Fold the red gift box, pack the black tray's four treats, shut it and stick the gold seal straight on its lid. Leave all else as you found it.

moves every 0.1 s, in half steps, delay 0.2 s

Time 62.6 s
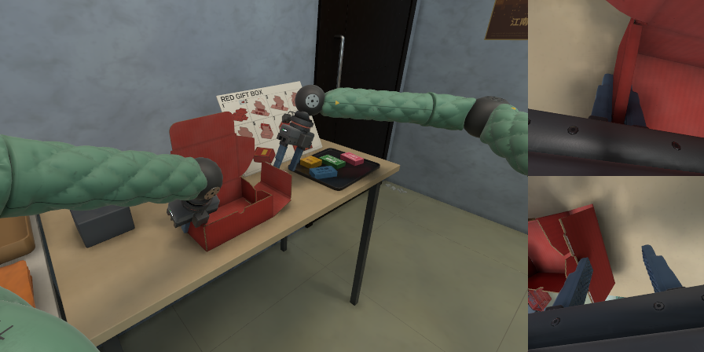C528 R514600452462591481569541559071e660562450 L449619404467587537577502564009e420519278

R446522451487504526500
R449526456493504517500
R449520460500504508487
R448508464506504503500e446500508
R451502466508504500483e444492508
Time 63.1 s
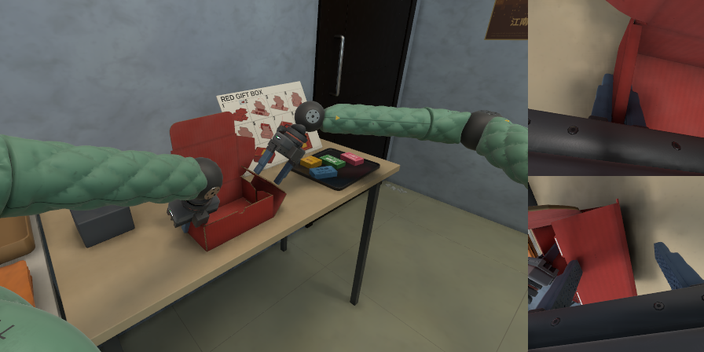C528 R500603440441576473559563550089e658571450 L449619404467587538577502564009e419519278

R460502472511506498500e448488506
R467504480513506496494
R478508490523504484500
R486512497538504473493
R492518500547506468500
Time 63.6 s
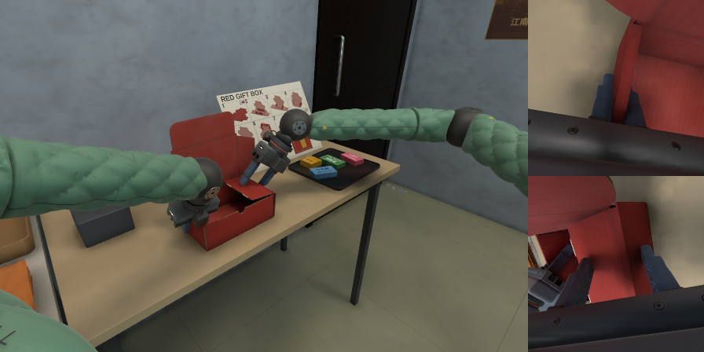C528 R488606433440578482562559552059e647568452 L449619404467587537577502564009e420519278

R492522500550508471492
R493530503546506480500
R493536503539504489495
R499538504534502494500
R502534502529502497490
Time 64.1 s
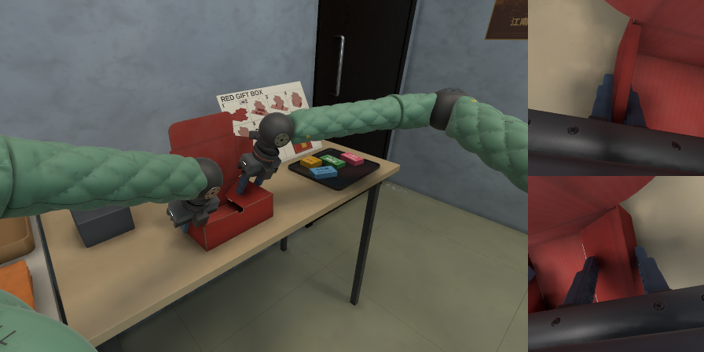C528 R486610434462590522575516564045e630554451 L449619403466587537576502565010e420519278

R504522503516500499492
R504514501504498501490
R507508503500500502490e506508503
R513500508500502500490e506500501
R513494508500502498490
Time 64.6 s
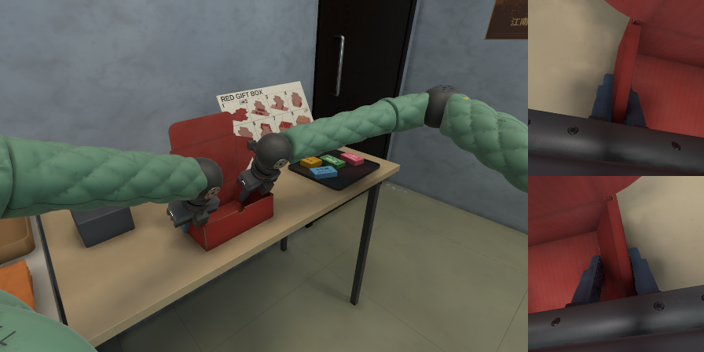C528 R487616436466585541576499565032e625553451 L449619404466586537576502565010e420519278

R512492510503500494490
R511496508505500493490
R507500505505502495491
R506508503
R504518503503500496497
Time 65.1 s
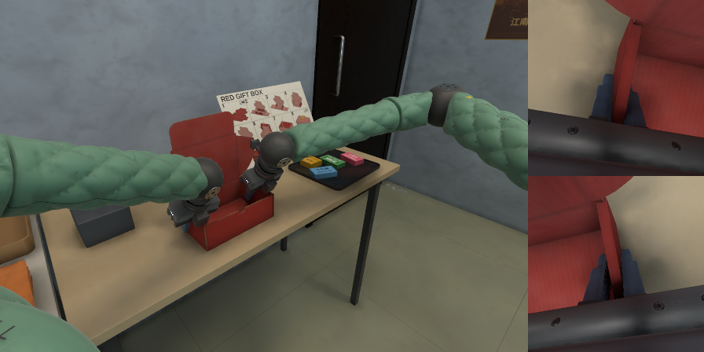C528 R489616437466585541576499565014e628552451 L449619404466586537577502564009e420519279

R504528501
R504536503503502496500
R504542503
R504542503
R504538503
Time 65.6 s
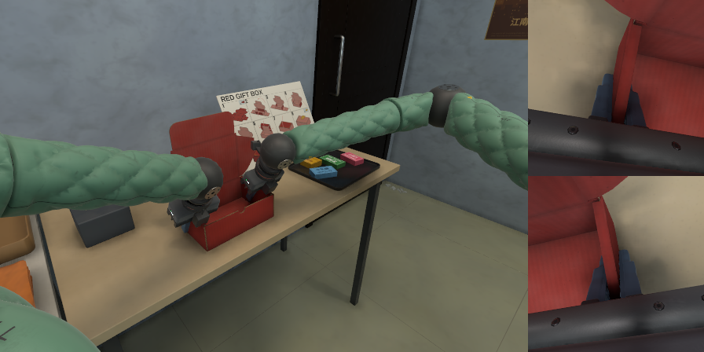C528 R490616438466584541576499565010e628553451 L449619404466586537577502564009e420519279

hold
hold
hold
R500498500500500500500 L500498500500500500500
hold
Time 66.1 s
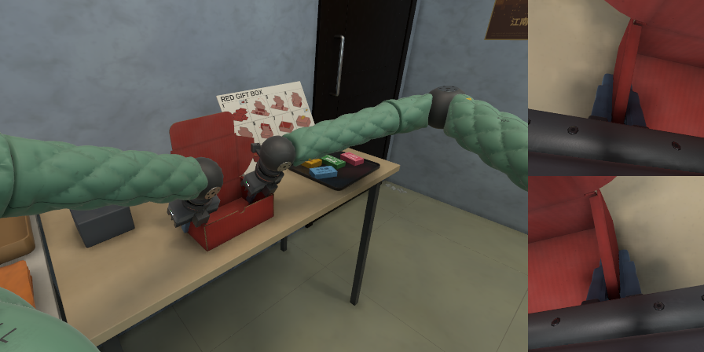C528 R490618437466585541576499565009e627554451 L449619404466586537577502564009e420519279

hold
hold
R503494496500500500500 L503494496500500500500
hold
hold
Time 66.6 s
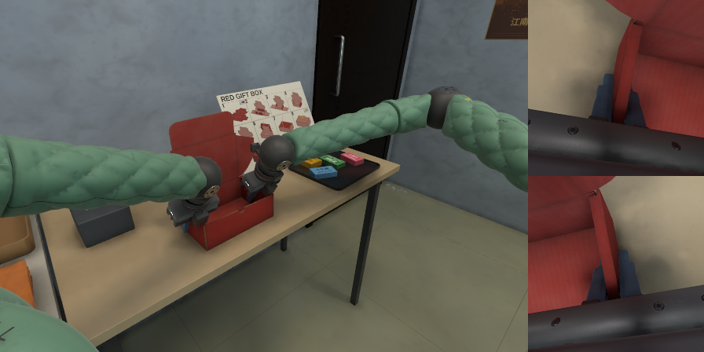C528 R490618438467585540576499565009e628554451 L449619404467587537576501565009e420519278

hold
hold
R500498498500500500517 L500498498500500500517
hold
hold
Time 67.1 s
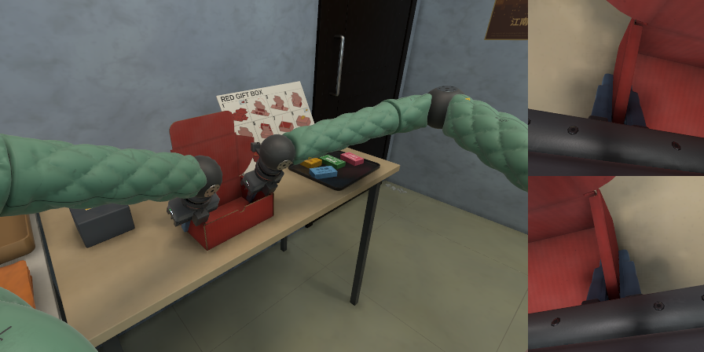C528 R490618438467585540576499565009e628553451 L449618404467587537576501565009e420519278

L498506500
R500498498
L500498500500500500489
L502496498
hold
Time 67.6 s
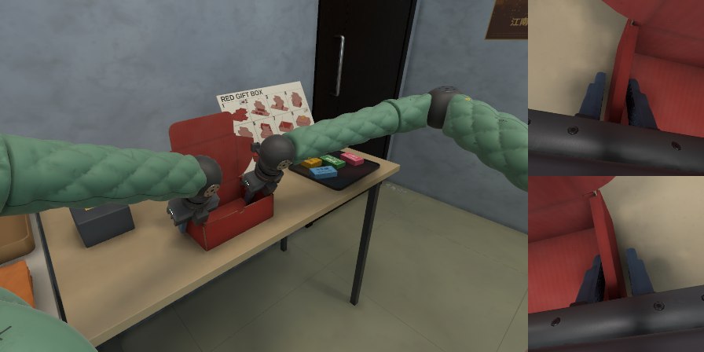C528 R490618437467586540576499565026e628553451 L449618404467587537576501565026e420519278

hold
R505476493 L506474491500500500511
R513452486 L511450484
R520436481 L516430479e505474483
R524430482 L518422479502502500500e508468477
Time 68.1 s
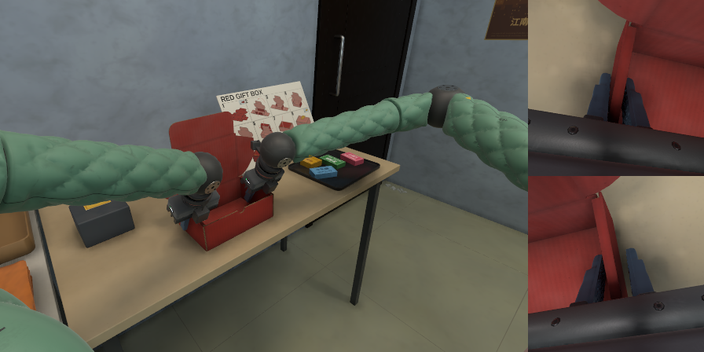C528 R490616437467586540576499565026e628553451 L450616403468587537576501565015e420518277

R530428489 L512418478502512500500e501476462
R539438499498504500500 L505422474502526498500e492490444
R547450511496524501500 L494422477504540499500e483504428
R557462523493548503540 L484422475506552499500e476520412
R563476534491558502540 L475426473509558498497e476532410
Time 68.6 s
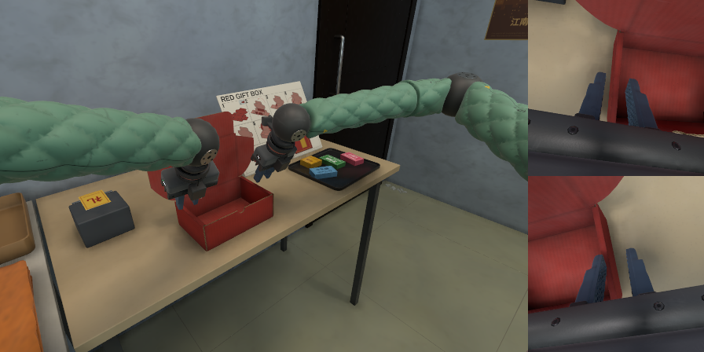C528 R499597434468586540578500563026e636545450 L453594397473586543585500553026e420509264

R562490538489558502540 L470426476509558498500
R561496544491558502540 L468424484508558500500
R562500548491558502520 L471424492508558500500
R560502548491556502500e518506499 L478426508508558500500
R560504550491558502500e518506499 L481424525508558500500
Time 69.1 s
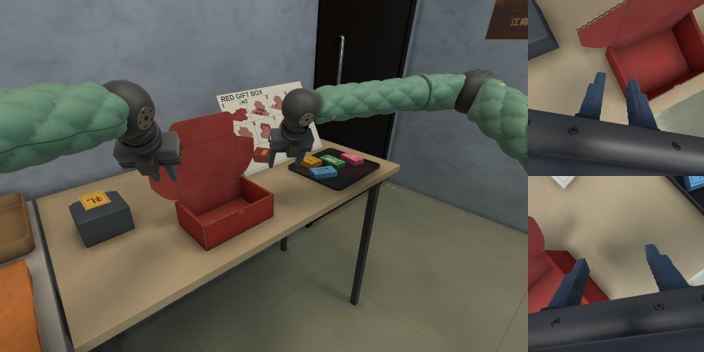C528 R516593445489589545599506513072e644543450 L445573391502583556600496502026e414517239

R557504552491556502500e514512501 L489430539506558499500
R557506553489558502500e514514501 L495434548508558500500
R555508553491558502500 L498436555508558500500
R553508553491556502500 L498438553508556500500e502522600
R555506553491558504500 L500446545508546500500e507510591
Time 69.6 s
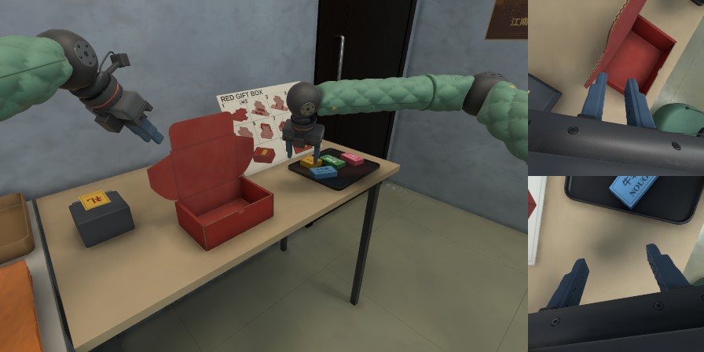C528 R530595458508592538592508463072e652545449 L441556399531579553588497453023e411525245

R555506551491556502500 L500460531506532501500
R554504551491556502500 L501474514504516501500
R552504550491558502500
R545504543491558502500 L498496498500500500500
R533502533493552503500e498508502
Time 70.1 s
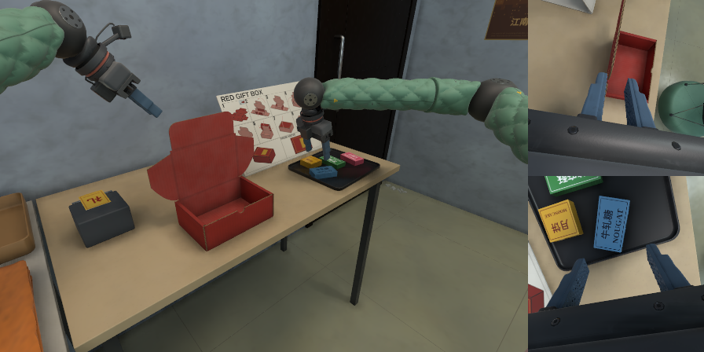C528 R546598475522596519554504416072e659549449 L440544410549576542565500424023e413527262

R517500517496532501500
R506498503498510500500
hold
hold
L501498496
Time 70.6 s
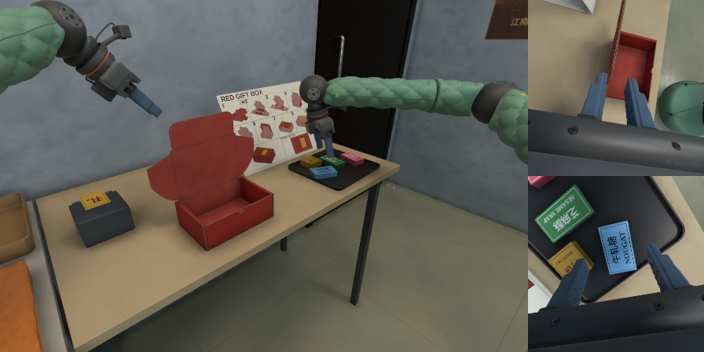C528 R552599481525597506526500403072e662550448 L440544410549576542565500424023e413527263

hold
R499494496 L499498496
R497494493 L497498493
hold
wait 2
R500524500
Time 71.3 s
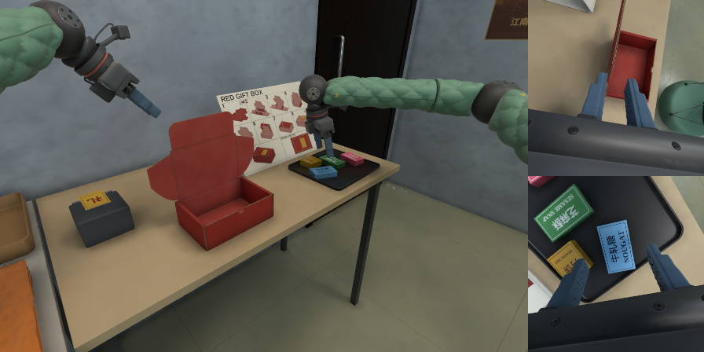C528 R552599480525597506526500403072e662550448 L440544409549576542565500424023e413528262

R500552500
R500564500502502500500
R500562500
R500550500
R500536498
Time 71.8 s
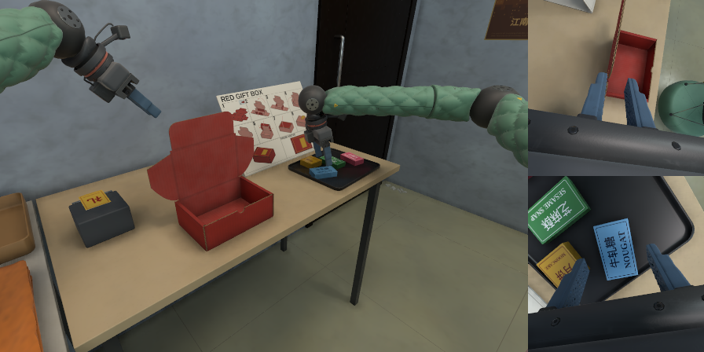C528 R552609481525597507525500403072e662554449 L440544409549576542565500424023e413528262

R500520498
L501498496
hold
R500496498500500500497
hold
